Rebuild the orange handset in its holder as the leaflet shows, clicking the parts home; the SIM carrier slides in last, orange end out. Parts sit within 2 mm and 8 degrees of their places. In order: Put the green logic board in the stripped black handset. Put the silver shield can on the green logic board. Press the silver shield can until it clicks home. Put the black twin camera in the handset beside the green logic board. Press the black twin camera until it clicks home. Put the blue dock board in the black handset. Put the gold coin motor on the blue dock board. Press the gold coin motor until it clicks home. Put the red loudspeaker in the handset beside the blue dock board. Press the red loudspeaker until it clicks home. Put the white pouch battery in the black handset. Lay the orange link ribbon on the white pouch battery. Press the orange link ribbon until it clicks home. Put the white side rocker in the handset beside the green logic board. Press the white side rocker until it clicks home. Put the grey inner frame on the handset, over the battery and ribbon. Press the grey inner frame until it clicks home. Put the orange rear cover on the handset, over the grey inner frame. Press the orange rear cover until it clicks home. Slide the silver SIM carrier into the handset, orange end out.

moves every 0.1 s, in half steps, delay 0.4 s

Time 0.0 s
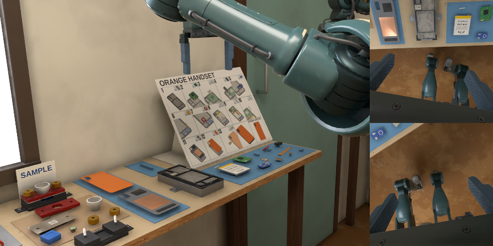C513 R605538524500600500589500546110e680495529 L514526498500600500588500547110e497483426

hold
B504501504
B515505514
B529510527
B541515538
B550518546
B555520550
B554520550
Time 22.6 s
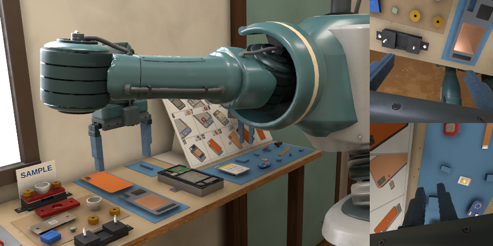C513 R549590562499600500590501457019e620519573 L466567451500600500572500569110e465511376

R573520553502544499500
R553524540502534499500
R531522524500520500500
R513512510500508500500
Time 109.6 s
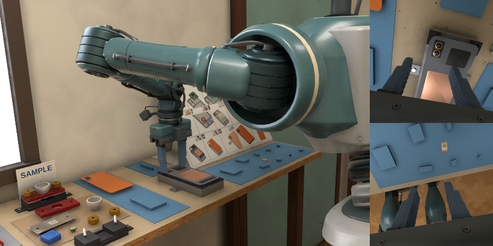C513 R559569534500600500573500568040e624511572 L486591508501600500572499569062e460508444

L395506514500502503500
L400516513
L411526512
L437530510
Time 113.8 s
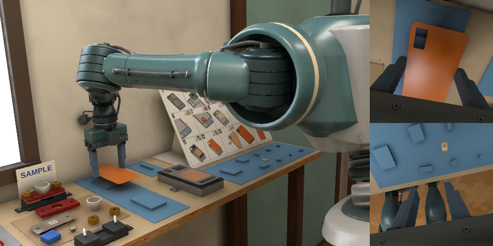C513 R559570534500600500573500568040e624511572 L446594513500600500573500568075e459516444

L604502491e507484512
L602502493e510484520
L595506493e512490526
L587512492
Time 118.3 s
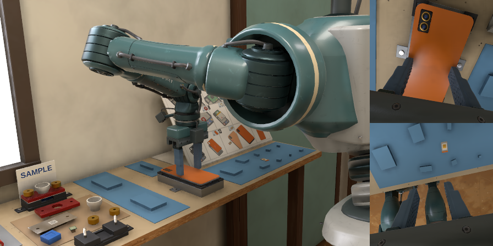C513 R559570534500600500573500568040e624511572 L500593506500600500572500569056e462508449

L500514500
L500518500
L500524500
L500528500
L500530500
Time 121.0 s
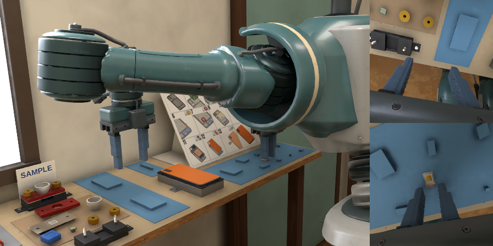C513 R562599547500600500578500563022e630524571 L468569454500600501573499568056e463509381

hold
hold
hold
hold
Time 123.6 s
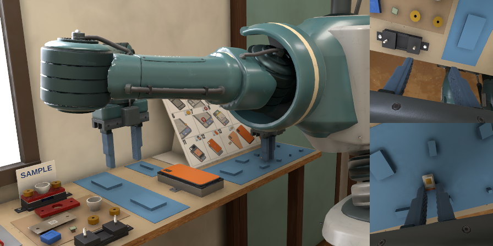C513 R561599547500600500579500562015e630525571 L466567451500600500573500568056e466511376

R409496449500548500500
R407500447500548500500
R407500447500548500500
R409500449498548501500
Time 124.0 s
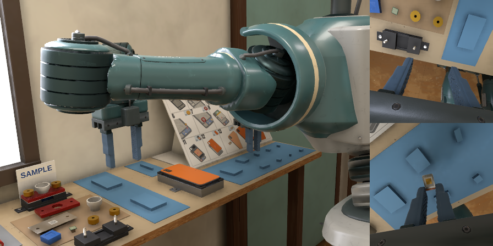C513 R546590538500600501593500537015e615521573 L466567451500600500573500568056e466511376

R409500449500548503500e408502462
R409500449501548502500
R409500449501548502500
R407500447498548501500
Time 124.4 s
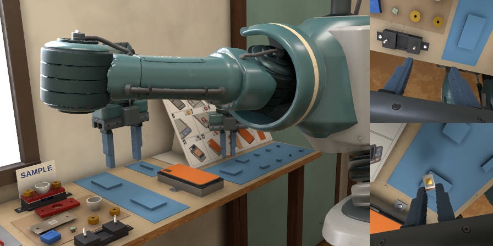C513 R526590527501600500600499502015e590523569 L466567451500600500573500568056e466511376

R406500449498548501500
R407504450501548502500
R414514453501546502500
R423522458500540503500
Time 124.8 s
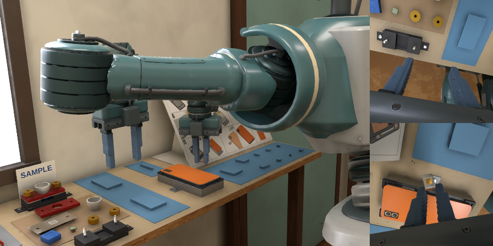C513 R506590515500600500594500466015e570524559 L466567451500600500573500568056e466511376

R445524471500528503500
R467524483501518502500
R484514495501510502500
hold
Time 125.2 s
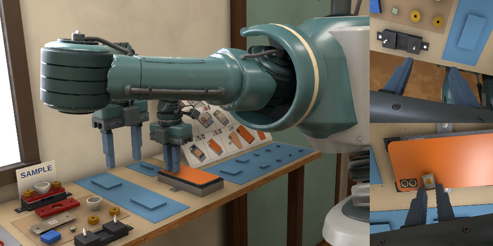C513 R487592504500600500576500435015e553527542 L466567451500600500573500568056e466511376

hold
hold
hold
hold
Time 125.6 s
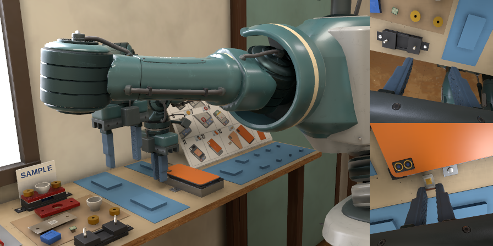C513 R480596501500600500568500426015e547530533 L466567451500600500573500568056e466511376

hold
R504502505497498500500
R505502506
R504502505498500501500
hold
R504500502
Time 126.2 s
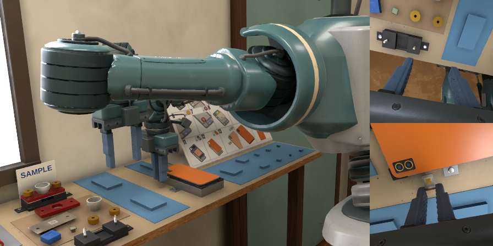C513 R480596501499600500568501427015e548530533 L466567451500600500573500568056e466512376

R505500504
R504500505
R502500503
hold
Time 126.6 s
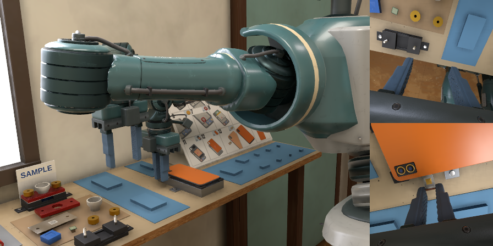C513 R481596502499600499568500427015e549530535 L466567451500600500573500568056e466512376

hold
hold
R505498504497500502500
R508498507494500505500
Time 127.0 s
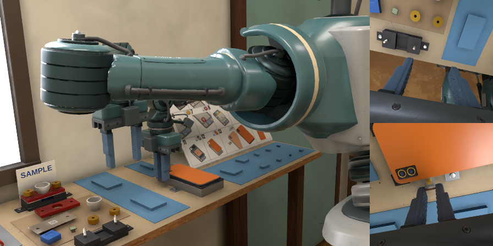C513 R482596503499600499568500427015e549530536 L466567451500600500573500568056e466512376

R510500510
R509500508
R506500505
R501500502500498500505
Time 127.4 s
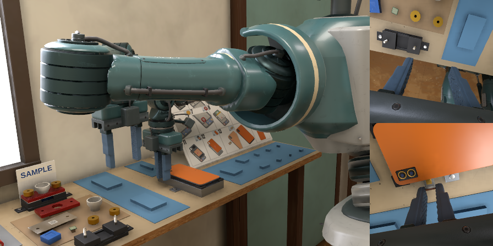C513 R482596503498600497568500427015e550530537 L466567451500600500573500568056e466512376

hold
R500500500500500500500
hold
R500500500
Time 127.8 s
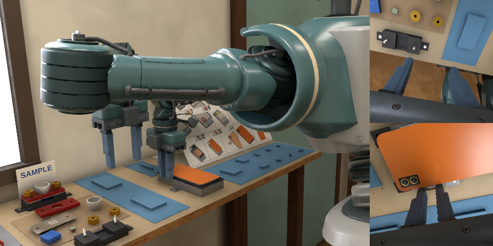C513 R484596505497600496568499427015e552530540 L466567451500600500573500568056e466512376

R495500496
R491500492
R491500492
R494500492
R498502497505502496500
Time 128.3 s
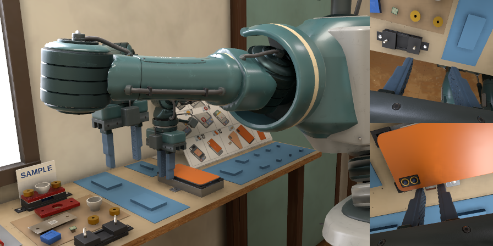C513 R484596505496600496569500427020e552530540 L466567451500600500573500568056e466512376

R500502500508502494500
hold
hold
R501502502
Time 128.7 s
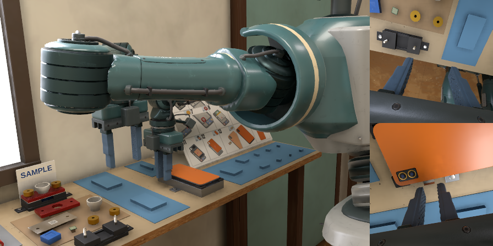C513 R482596503497600496569499427020e551531538 L466567451500600500573500568056e466512376

R500502500500500500497
R500500500
R500500500500500500497
hold
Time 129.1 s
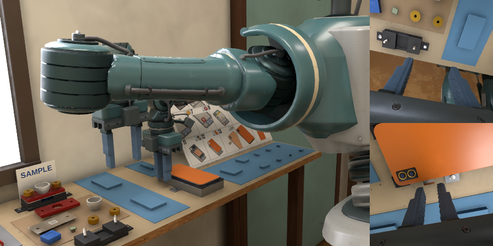C513 R482596503499600500568500427020e549530536 L466567451500600500573500568056e466512376

R500500500500500500497
hold
R500500500500500500497
hold
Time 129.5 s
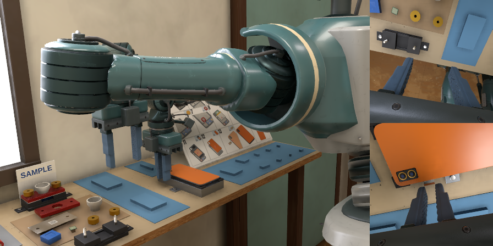C513 R482596503499600500568500427014e549530536 L466567451500600500573500568056e466512376

R500500500500500500497
hold
hold
hold
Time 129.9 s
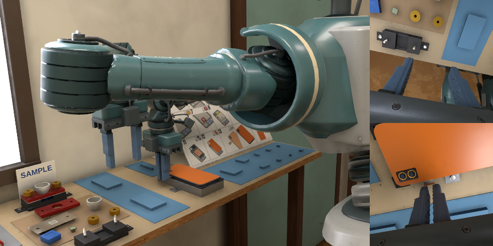C513 R482596503499600500568500427007e549530536 L466567451500600500573500568056e466512376

R501500502
R504500505
R508500507
R509500508
R509500508
R509500508
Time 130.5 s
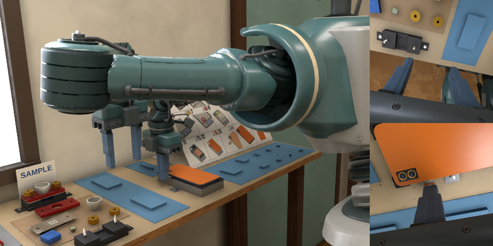C513 R482596503499600500568500427000e549530536 L466567451500600500573500568056e466512376

R510500510
R510500510
R511502512
R511502512502500496500
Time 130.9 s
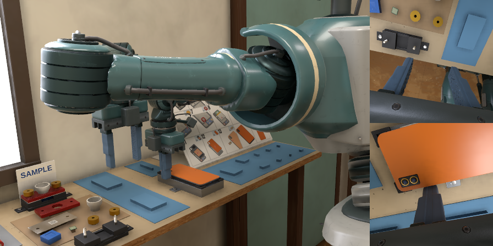C513 R484596505499600500568500427000e551530539 L466567451500600500573500568056e466512376

hold
hold
R494500495
R476492478
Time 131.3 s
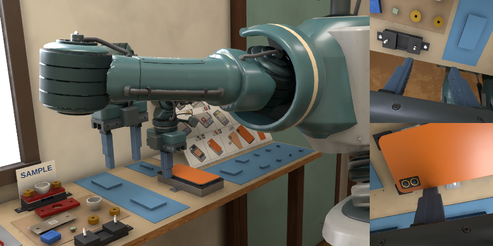C513 R485596505498600499568500427000e552530540 L465567451500600500573500569056e466512376

R461462462
R457438460502500499540
R467440470500500500540
R479458479500500500540
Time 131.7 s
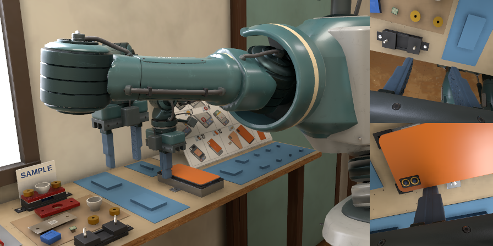C513 R484596504499600499568500427000e551530539 L466567451500600500573500568056e466512376

R490480490500500500540
R496492495500500500533
hold
hold
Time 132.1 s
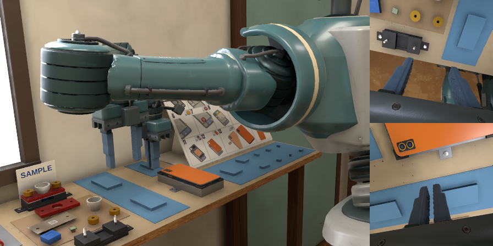C513 R476585497500600499568500427012e545525528 L466567451500600500573500568056e466511376

hold
hold
hold
hold
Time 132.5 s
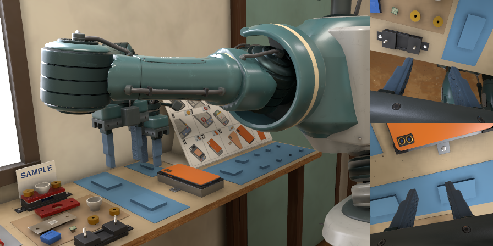C513 R475583496500600500568500427048e544524526 L466567451500600500573500568056e466512376

hold
hold
hold
hold
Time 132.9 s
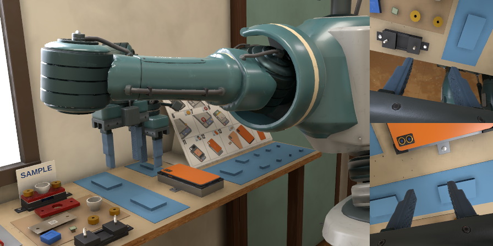C513 R475583496500600500568500427050e544524526 L466567451500600500573500568056e466512376

hold
hold
hold
hold
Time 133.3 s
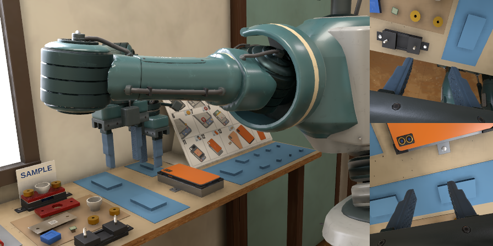C513 R475583496500600500568500427050e544524526 L466567451500600500573500568056e466512376

done
